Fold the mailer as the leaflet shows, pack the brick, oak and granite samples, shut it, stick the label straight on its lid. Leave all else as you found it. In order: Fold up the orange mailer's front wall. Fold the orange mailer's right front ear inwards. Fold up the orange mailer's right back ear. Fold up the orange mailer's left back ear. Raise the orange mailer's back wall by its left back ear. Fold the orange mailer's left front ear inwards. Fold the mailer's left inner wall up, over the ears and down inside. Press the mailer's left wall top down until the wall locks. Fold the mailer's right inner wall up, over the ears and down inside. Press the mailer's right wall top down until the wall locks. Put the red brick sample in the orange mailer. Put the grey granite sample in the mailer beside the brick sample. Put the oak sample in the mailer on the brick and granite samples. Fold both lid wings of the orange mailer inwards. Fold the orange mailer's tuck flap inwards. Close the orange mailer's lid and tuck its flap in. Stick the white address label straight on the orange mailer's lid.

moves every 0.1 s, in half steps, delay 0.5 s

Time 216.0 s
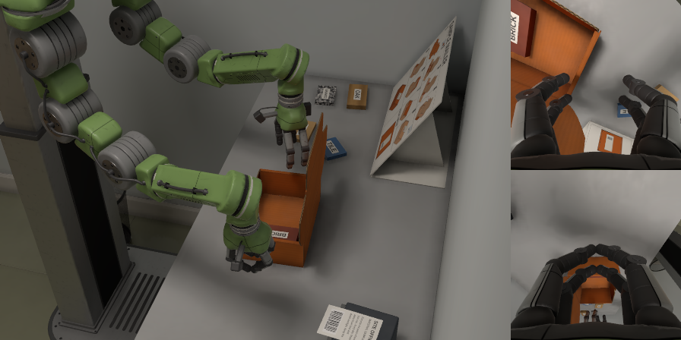C540 R490779508506597525403500523000t518494645i518507646m482507646r482494646e427734539 L515782604500600500475500597078t518547646i518453647m482453647r482546647e451738642

L529500604502464500500
Rr500503498 L531500604502464500500
L531500604502464500500
L529498604502464498500e526500530
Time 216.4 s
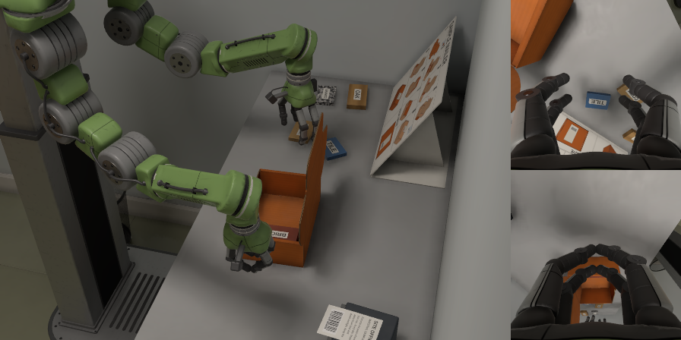C540 R490779508506597525403500523000t518494646i518507646m482507646r482494646e427734539 L521782630500600499450501587078t518547646i518453647m482453647r482546647e450739652

Rt500502499e502500498 L529498604502464498500e530500532
Re502496500 L529500604502466500500e534496534
L531498604502466498500
L529498604502464498500
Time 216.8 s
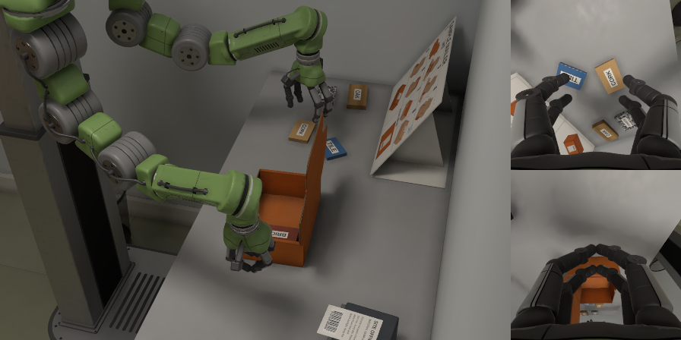C540 R490779508506597525403500523000t518494646i518507646m482507646r482494646e427734539 L527782650499600500431500573078t518547646i518453647m482453647r482546647e452738657

L529498604500464498500
L529500602500464498500
L525512588502470498500
L519526568502476498500
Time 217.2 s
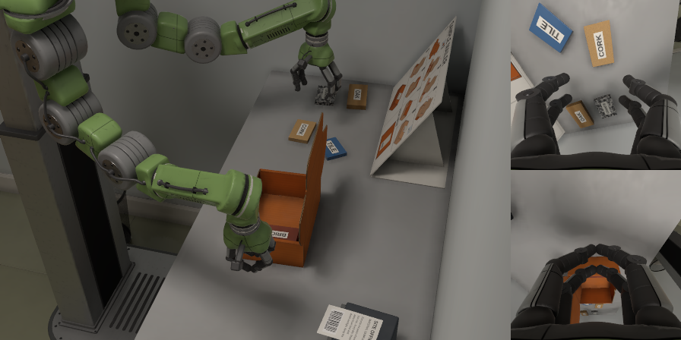C540 R490779508506597525403500523000t518494646i518507646m482507646r482494646e427734539 L534783672499600500415499552078t518547646i518453647m482453647r482546647e459737664

L512530540502486498500
L504526514
L500516500
L498504496
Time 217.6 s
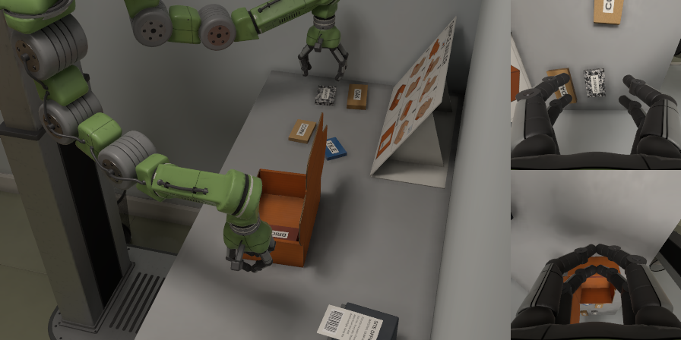C540 R490779508506597525403500523000t518494646i518507646m482507646r482494646e427734539 L541783694500600499404500527078t518547646i518453647m482453647r482546647e467733673

hold
hold
hold
hold
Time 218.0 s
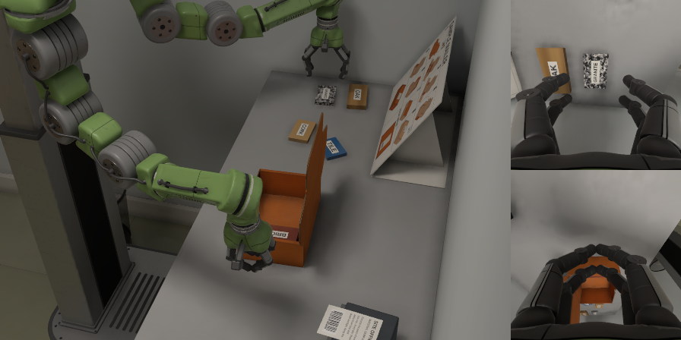C540 R491779508506597525403500523000t518494646i518507646m482507646r482494646e427734539 L543789702500600500402500519078t518547646i518453647m482453647r482546647e470733678

L498500498
L498500496
hold
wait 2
Rr500504499 L496508500
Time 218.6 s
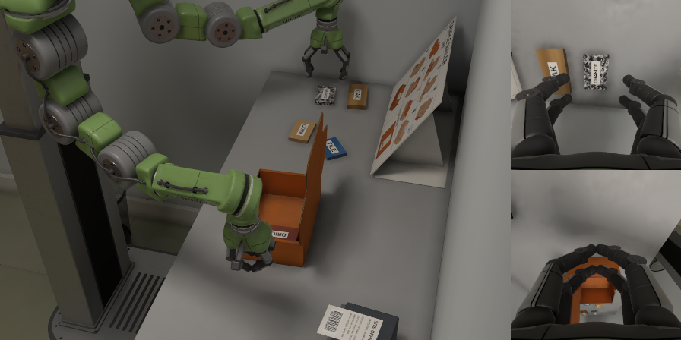C540 R491779508506597525403500523000t518494646i518507646m482507646r482494646e427734539 L543789701500600500402500519078t518547646i518453647m482453647r482546647e470734678

L496522500500498500500
L498544500
L498560500
L498564500500500500500
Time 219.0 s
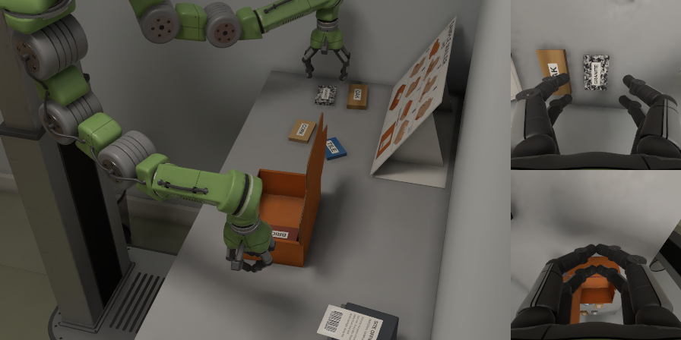C540 R491779508506597525403500523000t518494646i518507646m482507646r482494646e427734539 L543790701500600500402500519078t518547646i518453647m482453647r482546647e470734677

L498556500t500496500i500503500m500502500r500497500
L498540500t500491500i500508500m500508500r500491500
L496524500t500488500i500512500m500512500r500488500
L496510498t500488500i500512500m500512500r500488500
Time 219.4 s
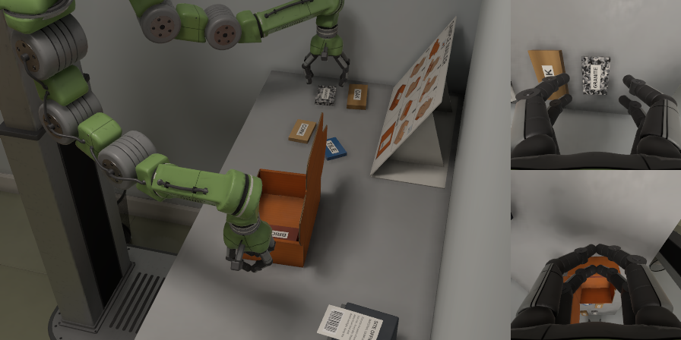C540 R490779508506597525403500523000t518494646i518507646m482507646r482494646e427734539 L543797701500600500402500519078t518547646i518453647m482453647r482546647e470736677

Lt500489500i500512500m500512500r500489500
L498498500t500496500i500507499m500507499r500493499
Lt500483496i500526493m500526493r500475493
Lt500469488i500544481m500544481r500457481
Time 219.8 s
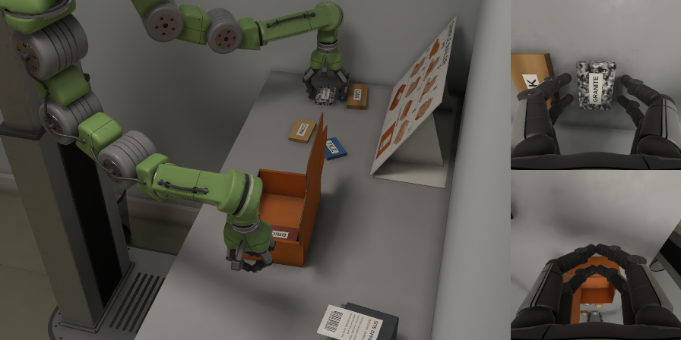C540 R491779508506597525403500523000t518494646i518507646m482507646r482494646e427734539 L543808701499600500402499519067t518541646i518458647m482457647r482541647e470739677

Lt500463484i500551474m500551474r500450474
Li500550475m500550475r500451475
Ri500496499 Lt500465485
L498496500r500452476
L498494500
hold
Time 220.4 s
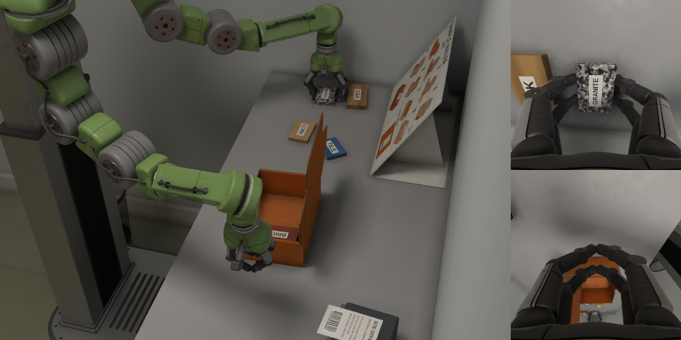C540 R491779508506597525403500523000t518494646i518507646m482507646r482494646e427734539 L543809701500600500402500518049t518532646i518467646m482467646r482532646e470739677

Rr500503498
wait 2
L498482500
L498464500
L498436500
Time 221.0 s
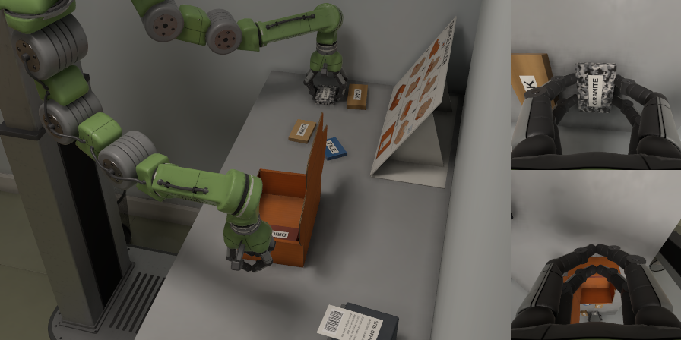C540 R491779508506597525403500523000t518494646i518507646m482507646r482494646e427734539 L543808701500600500402500519049t518531646i518467646m482467646r482532646e470739677

L498412498
L496398492500502500500e504472498
L492404478498508502500e504476494
L484434448498520502500
L477466418500530502500
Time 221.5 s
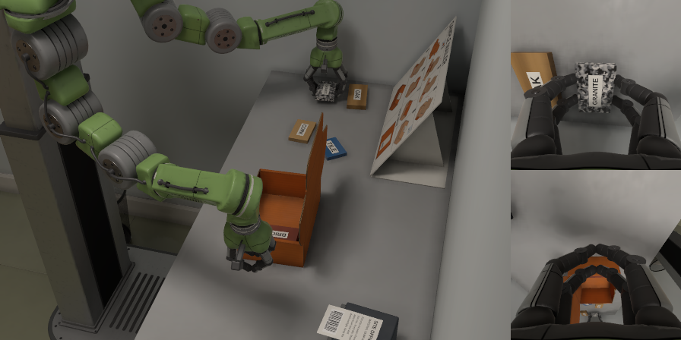C540 R491779508506597525403500523000t518494646i518507646m482507646r482494646e427734539 L543804701500600500402500519049t518531646i518467646m482467646r482532646e469738677

L471488400500536502500
Ri500497499 L471496398500538502500
L471498398498538502500
L471498398498536500500
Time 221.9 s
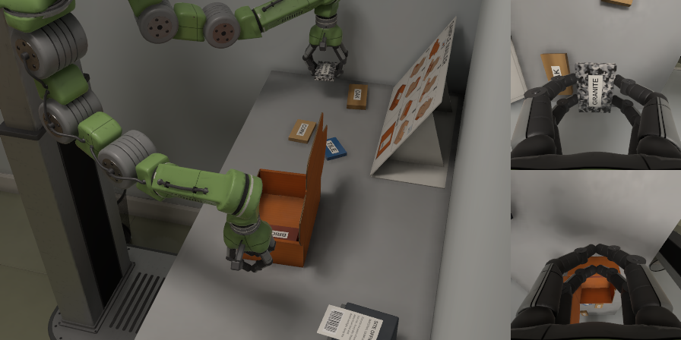C540 R490779508506597525403500523000t518494646i518507646m482507646r482494646e427734539 L542784698500600500403500523049t518531646i518467646m482467646r482532646e469734676

L469500398498538500500
L469500398498538502500
L471498398498538502500
Rr500504499e502498498 L471498398500538502500e486510468
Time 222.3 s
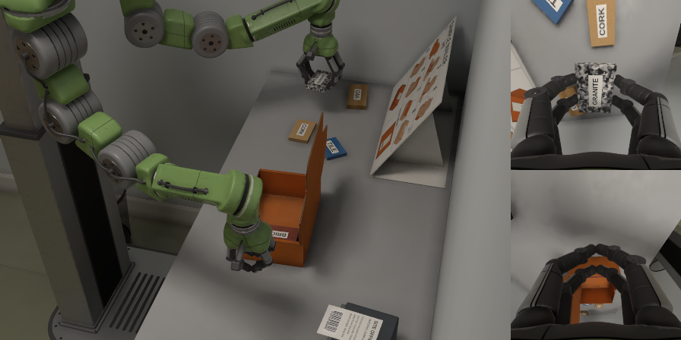C540 R491779508506597525403500523000t518494646i518507646m482507646r482494646e427733539 L537782677500600501412500547049t518531646i518467646m482467646r482532646e463735668

L471498398500538500500
L471500398498538500500
L471498400498536500500
L469498400498536502500
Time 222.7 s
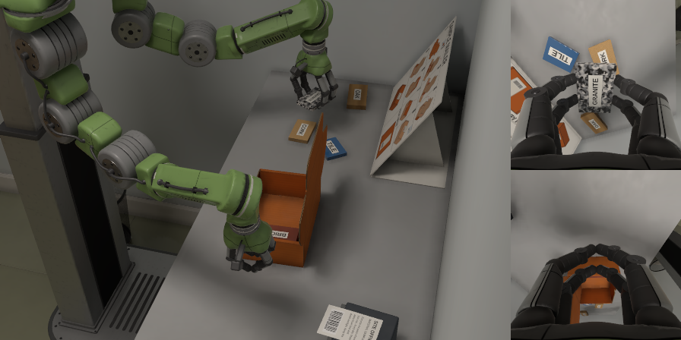C540 R490779508506597525403500523000t518494646i518507646m482507646r482494646e427733539 L530782656500600500428500570049t518531646i518467646m482467646r482532646e456737660

L469498400498538502500
L471498400498538500500
L473498402498536500500
L471498402498536500500
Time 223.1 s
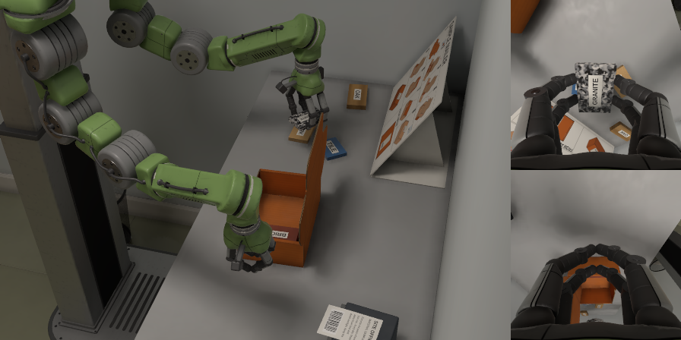C540 R491779508506597525403500523000t518494646i518507646m482507646r482494646e427733539 L525782633500600501450500587049t518531646i518467646m482467646r482532646e453739654

L471496402498536500500
L471498400498538500500
L471496400498538500500
L473502406498536500500
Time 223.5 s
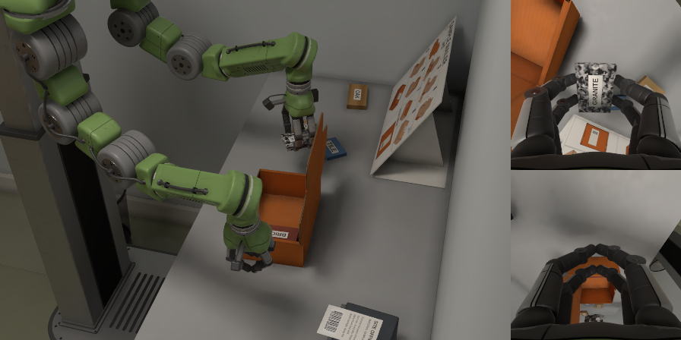C540 R490779508506597525403500523000t518494646i518507646m482507646r482494646e427733539 L518782612500600501476499597049t518531646i518467646m482467646r482532646e452738646

L477530424498528500500
L482562448498520500500
L490578476
L498580496
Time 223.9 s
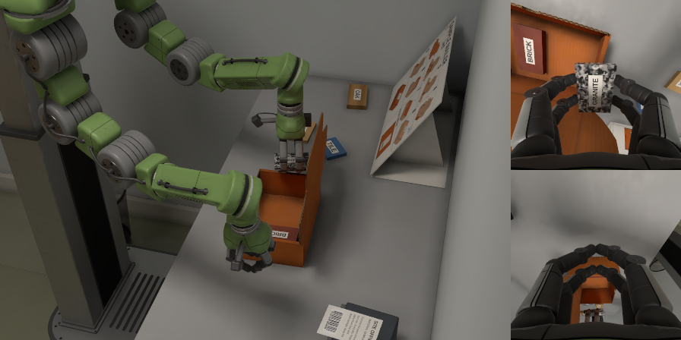C540 R490779508506597525403500523000t518494646i518507646m482507646r482494646e427733539 L513782590500600501504499600049t518531646i518467646m482467646r482532646e453737637

L500570504498500498500
Rt500503499 L500556506
L500536504
L500522504
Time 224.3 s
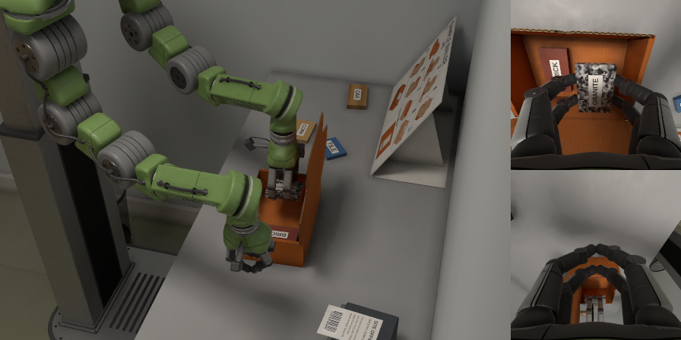C540 R490779507506597525403500523000t518494646i518507646m482507646r482494646e427733539 L508791574499600501523499597049t518531646i518467646m482467646r482532646e454737628

hold
L498502504
hold
L498498504
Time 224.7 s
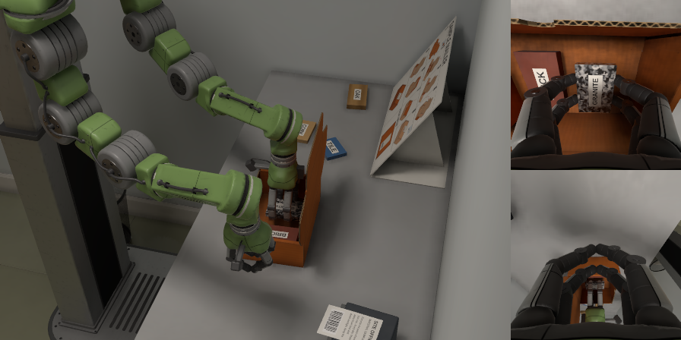C540 R490779508506597525403500523000t518494646i518507646m482507646r482494646e427733539 L508805574499600501523500597049t518531646i518467646m482467646r482532646e454742628

hold
hold
L500498504
hold
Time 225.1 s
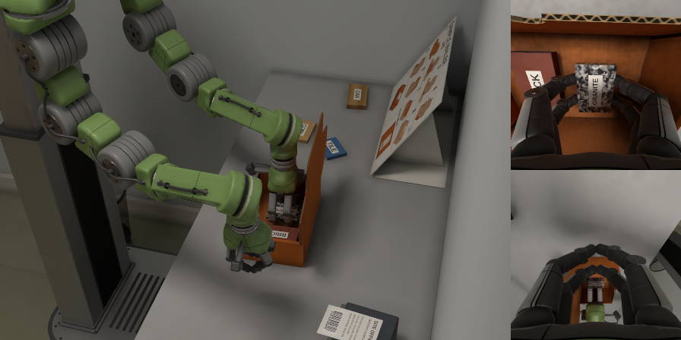C540 R490779508506597525403500523000t518494646i518507646m482507646r482494646e427733539 L508807574500600500523500597049t518531646i518467646m482467646r482532646e453743629

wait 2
L498498504t500481495i500528492m500528492r500473492
Lt500500501i500501500m500501500r500499500
Lt500501500i500499500m500499500r500501500
Lt500501500i500499500m500499500r500501500
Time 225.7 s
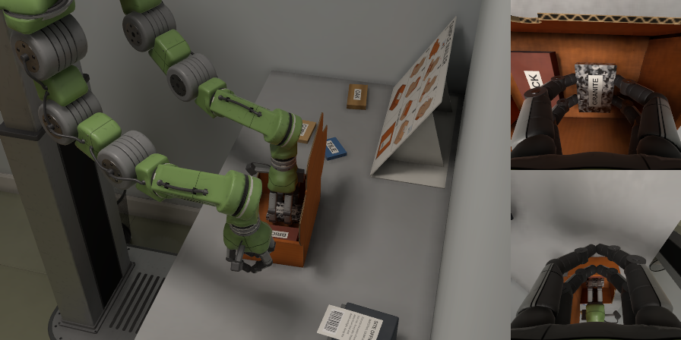C540 R490779508506597525403500523000t518494646i518507646m482507646r482494646e427733539 L508807575500600500523500597049t518531646i518467646m482467646r482532646e453743629

Lt500501499i500499500m500499500r500501500
Lt500502500i500498500m500498500r500502500
Rt500502499 Lt500507500i500493500m500493500r500508500
Li500494500m500494500r500507500
Li500497500m500497500
hold
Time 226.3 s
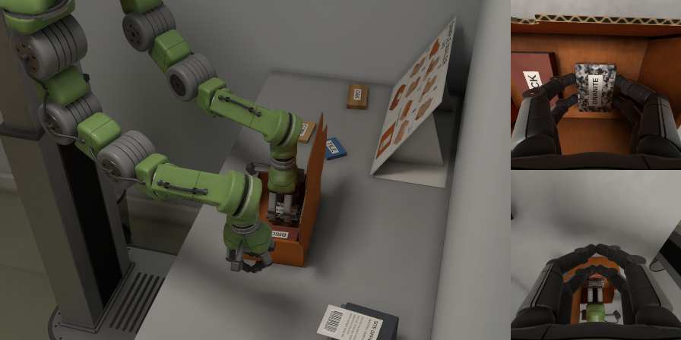C540 R490779508506597525403500523000t518494646i518507646m482507646r482494646e427733539 L508807575500600500523500597054t518534646i518464646m482464647r482534646e453743629

Rr500503499
hold
L500496502
L500494502
